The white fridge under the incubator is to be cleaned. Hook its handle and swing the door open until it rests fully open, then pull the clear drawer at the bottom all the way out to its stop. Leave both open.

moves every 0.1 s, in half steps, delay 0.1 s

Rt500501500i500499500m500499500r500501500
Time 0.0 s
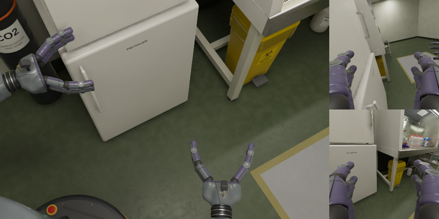C564 R544748336507507600599492493151t522413676i522587676m478587676r478413676e455782217 L435711392590507542540522411151t522588676i522412676m478412676r478588676e282745330

R495500503498498501500t500509500i500491500m500491500r500509500
R488498508496496502500t500512500i500488500m500488500r500512500
R478496518496490504500t500511500i500489500m500489500r500511500
R465494529490484507500t500507499i500490499m500490499r500510499
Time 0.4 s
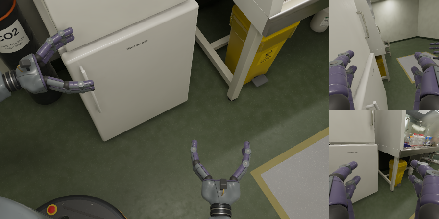C564 R541748338503509600600494497132t522424676i522575676m478575676r478425676e458781216 L435711392590507542540522411151t522588676i522412676m478412676r478588676e282745330

R451494540486480507500t500505500i500489500m500489500r500511500
R435494548482474509500t500505500i500489500m500489500r500511500
R424498554479472508500t500506500i500488500m500488500r500512500
R418500559480470505500t500508500i500489500m500489500r500511500
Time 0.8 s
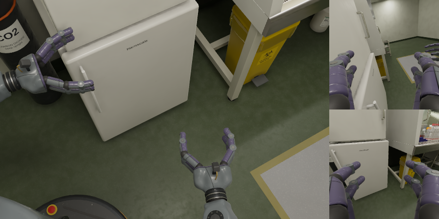C564 R527748348485521597599501515111t522432676i522562676m478562676r478438676e472778213 L435711392590507542540522411151t522588676i522412676m478412676r478588676e282745330

R415502558481472503500t500508500i500489500m500489500r500511500
R414504556481472503500t500509500i500488500m500488500r500512500
R413506555482474500500t500509500i500488500m500488500r500512500e578490530
R415510554485474496500t500509500i500488500m500488500r500512500
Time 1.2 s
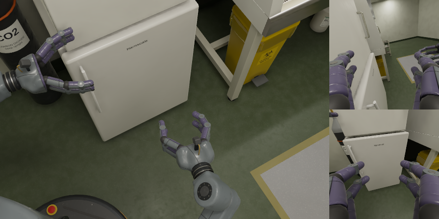C564 R510749358467532589594505533089t522441676i522550676m478550676r478450676e486776215 L435711392590507542540522411151t522588676i522412676m478412676r478588676e282745330

R412512553487474496500t500509500i500488500m500488500r500512500
R412516551487476496500t500510500i500488500m500488500r500512500
R412518551488478495500t500512500i500488500m500488500r500512500
R413518550493478495500t500512500i500488500m500488500r500512500e547494562
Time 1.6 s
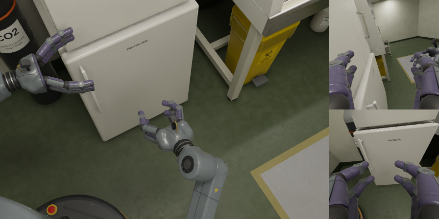C564 R487753370452544576586506550059t522456676i522533676m478533676r478467676e505773227 L435711392590507542540522411151t522588676i522412676m478412676r478588676e282745330

R412520548495478494500t500512500i500494500m500494500r500506500e538498566
R411522549494480492500t500512500i500495500m500495500r500505500e532498569
R411524549496482491500t500505500i500498500m500498500e525500572
R411524549496482493500t500507498i500486496m500486496r500514496e513506574
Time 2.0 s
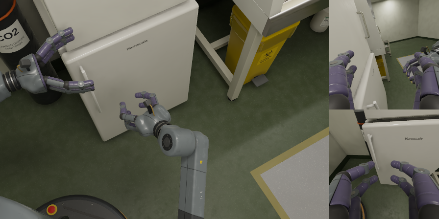C564 R468759381444550566578504562037t522470676i522526676m478526676r478474676e512772242 L435711392590507542540522411151t522588676i522412676m478412676r478588676e282744330

R412526548499484494500t500504500i500499500m500499500r500501500e502510575
R415524549499486494500t500507499i500492498m500492498r500508498e492512573
R422522546502488495500t500513497i500486495m500486495r500514495e486514570
R432516543503490496500t500500501i500505501m500505501r500495501e481512561
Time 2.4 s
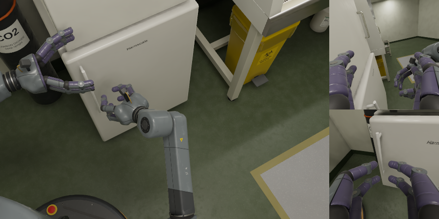C564 R451764389441554560572502570024t522476675i522519674m478519674r478482674e512774254 L435711392590507542540522411151t522588676i522412676m478412676r478588676e282744330

R443514538501494497500e480510550
R454508532502496499500t500494502e480508541
R468504525
R481500516
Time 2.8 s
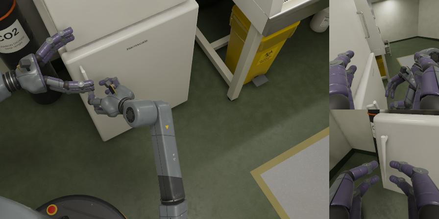C564 R439767397439555557568500573030t522475676i522525676m478525676r478476676e507776267 L434711392590507542540522411151t522588676i522412676m478412676r478588676e282745330

R488498508
hold
R501500502
hold
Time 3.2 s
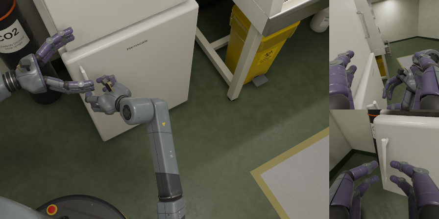C564 R438767398439554557568500573031t522475676i522525676m478525676r478475676e506776268 L435711392590507542540522411151t522588676i522412676m478412676r478588676e282745330

Rt500501500i500499500m500499500r500501500
R496500502t500502499i500497499m500497499r500503499
R492500506t500508498i500489497m500489497r500511497
R485502514t500503499i500496499m500496499r500504499
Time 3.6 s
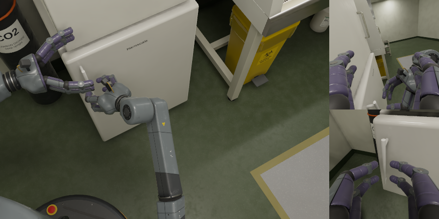C564 R437767399439554557569500573024t522478675i522521675m478521675r478479675e506777269 L435711392590507542540522411151t522588676i522412676m478412676r478588676e282745330

R479502521t500507498i500490497m500490497r500510497
R477502525t500497501i500504502m500504502r500495502
R475500526i500505502m500505502r500495502
R476500523
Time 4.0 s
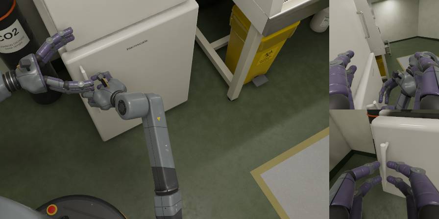C564 R432768404439554557568500573021t522479675i522520675m478520675r478480675e504777275 L435711392590507542540522411151t522588676i522412676m478412676r478588676e282745330

R479498520i500501501m500501501r500499501e483504524
R484500517501500497500t500504500i500496500m500496500r500504500e485504519
R487500511
R494500505500500500500i500495500m500495500r500505500
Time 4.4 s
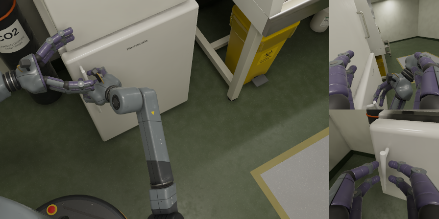C564 R428768408439555557568499573019t522481675i522519676m478519676r478481676e501777279 L435711392590507542540522411151t522588676i522412676m478412676r478588676e282745330

Rt500504500i500496500m500496500r500505500
Ri500496500m500496500
Rt500504501i500495500m500495500r500505500
Rt500504500i500495500m500495500r500505500
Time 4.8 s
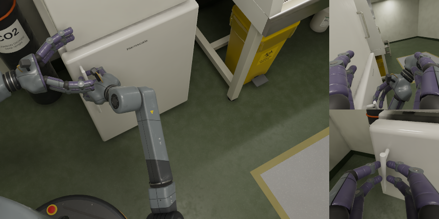C564 R428768408439555557568500573010t522485676i522514676m478514676r478486676e501777280 L435711392590507542540522411151t522588676i522412676m478412676r478588676e282745330

Rt500504500i500495500m500495500r500505500
Rt500505500i500495500m500495500r500505500
Rt500504500i500495500m500495500r500505500
Rt500504498i500493497m500493497r500507497
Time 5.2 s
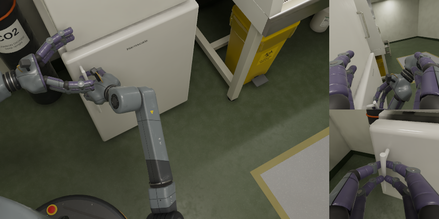C564 R428768408439555557568500573001t522489676i522509676m478509676r478491676e501777280 L435711392590507542540522411151t522588676i522412676m478412676r478588676e282745330

Rt500510494i500484491m500484491r500516491
Rt500513493i500480489m500481489r500520489
Rt500515493i500478488m500478488r500524487
Rt500518490i500474484m500473484r500529483
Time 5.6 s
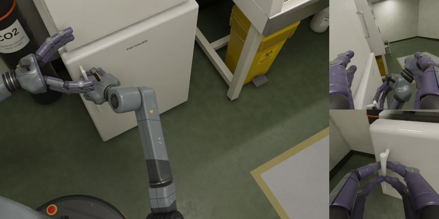C564 R428768408439555557568500573000t522491675i522507675m478507675r478492675e501777280 L434711392590507542540522411151t522588676i522412676m478412676r478588676e282745330

R506498495t500521489i500469481m500468481r500533480
R510498488501502502500t500523487i500466478m500465478r500536477
R517498480t500524486i500465476m500463476r500538475
R525498470501502502500
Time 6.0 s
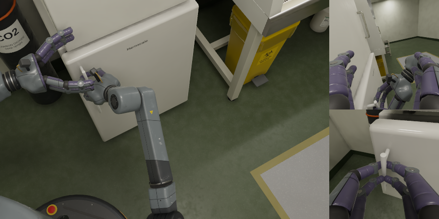C564 R428768407440555558569500573000t522492674i522506675m478508675r478492675e501777279 L434711393590507542540522411151t522588676i522412676m478412676r478588676e282745330

R535498458501504502500
R546498445502506504500
R558496437502506504500e524498419
R563496435502508504500e523496408
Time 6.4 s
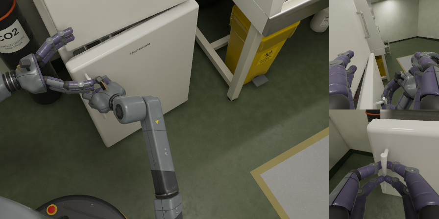C564 R435768398442556559571500571000t523493674i522506675m478508676r478492675e505777271 L435710392591507542540522411151t522588676i522412676m478412676r478588676e282745330

R571496433504510503500e525488398
R580496431504510504500e523482390 L500500500
R587496432504510504500e515478387
R590496435504510504500e505476390
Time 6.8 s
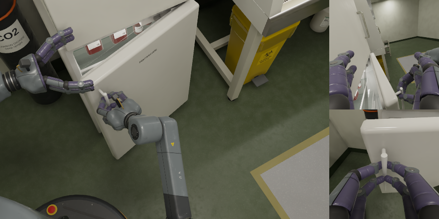C564 R453768381446556562576500566000t523494673i522505674m478509676r478493674e513772245 L435711392590507542540522411151t522588676i522412676m478412676r478588676e282744330

R590496439504510504500e494478395
R593496444504510504500e482482406
R597496449504508504500e472488418
R599496452504508504500i500466477m500461474r500535478e468492431
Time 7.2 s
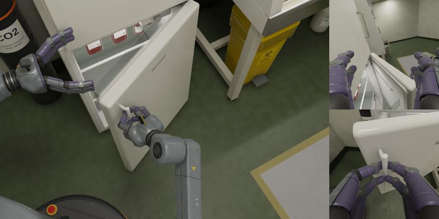C564 R471768370449557565579500562000t523496673i522505674m478510677r478494674e513768230 L435711392590507542540522411151t522588676i522412676m478412676r478588676e282745330

R602496458504508504500e468496445 L500500500
R604496461e473498460
R605496465e480500474
R606496471
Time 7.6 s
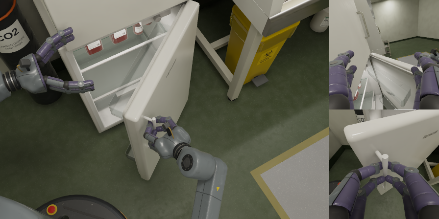C564 R493768362451556567581500559000t523497672i522505674m478511677r478494673e509765219 L435711392590507542540522411151t522588676i522412676m478412676r478588676e282744330

R606496476
R608496479
R608496484504498504500
R608496488504496504500
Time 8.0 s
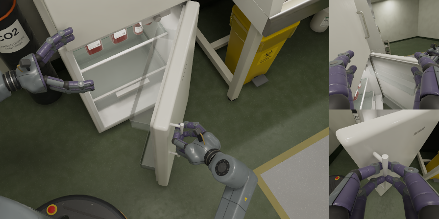C564 R519768357450556566580500560000t523497672i522504674m478511676r478494673e513763220 L435711392590507542540522411151t522588676i522412676m478412676r478588676e282744330

R602496494504496504500
R592496496504496504500
R575496498504494504500
R560496499504496504500t499517489
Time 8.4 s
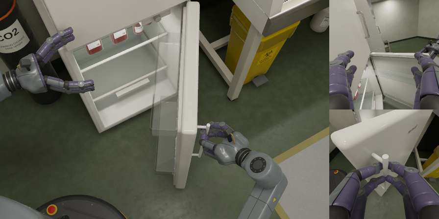C564 R539768357447557563577500564000t523498672i522504674m478511677r478495673e522758227 L435711393590507542540522411151t522588676i522412676m478412676r478588676e282744330

R542496499504498504500
R528496497
R515496495504500504500
Rt500518489i500466476
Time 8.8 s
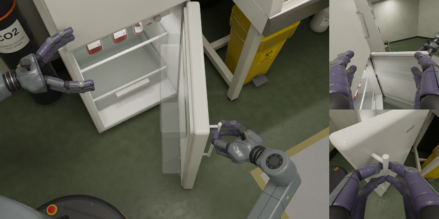C564 R545768358446557562575500566000t522497672i522505675m478512677r478495673e525756230 L435711393590507542540522411151t522588676i522412676m478412676r478588676e282745330

R501496493504502504500
hold
hold
R501496493t499514492i500471480m500464478r500528482
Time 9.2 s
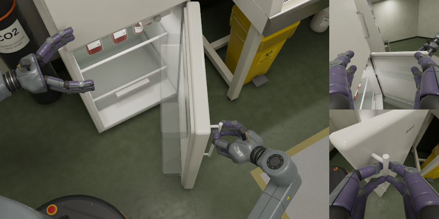C564 R545768358446556563575499566000t523497672i522505675m478512677r478495673e525756230 L435711393590507542540522411151t522588676i522412676m478412676r478588676e282744330

R503496492t499500499i500489492m500483490r500510494
R504496491t499485503i500510499m500504498r500489501
R504496489t500481504i500517501m500510500r500483503
R504496489t500482504i500518502m500512501r500480504
R504500494t500492502i500513501m500509501r500489502
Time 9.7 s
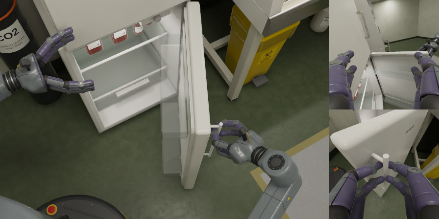C564 R546768357446555563576500566011t522485674i522515675m478514675r478488674e525756230 L435711392590507542540522411151t522588676i522412676m478412676r478588676e282744330

R507502492t500498500i500506500m500503500r500497500
R515502481t500501500i500499500 L500500500
R519500462504502503500 L500498500
R518500442508508507500i500497500
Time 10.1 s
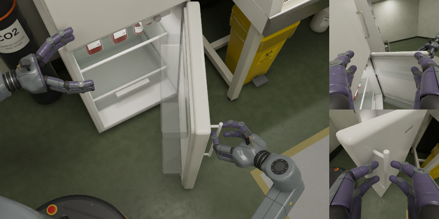C564 R549767354445554564576500565028t522478676i522525676m478522676r478478676e523757227 L435711392590507542540522411151t522588676i522412676m478412676r478588676e282744330

R496502430513516512500i500498500 L500500500
R466502432516524514500
R436502443518526513500 L499500498
R416502457517524512500
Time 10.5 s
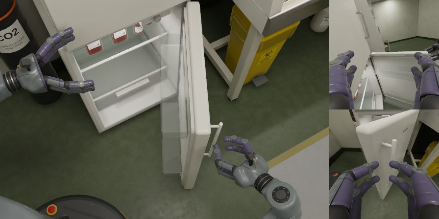C564 R547768341450544574583500556025t522478676i522522676m478522676r478478676e509765218 L435711392590507542540522411151t522588676i522412676m478412676r478588676e282745330

R402502469515520508500
R394504480514516506500
R391504492514514506500
R390502504515514508500
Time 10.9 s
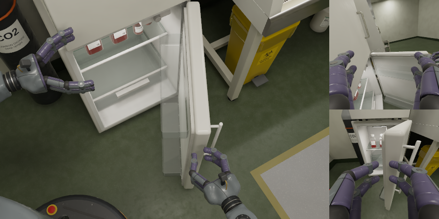C564 R524768334462531587592500540025t522478676i522522676m478522676r478478676e471774205 L435711392590507542540522411151t522588676i522412676m478412676r478588676e282745330

R393502518514516506500
R401504539514518506500
R420502560513518504500e393502527
R446502579511518504500
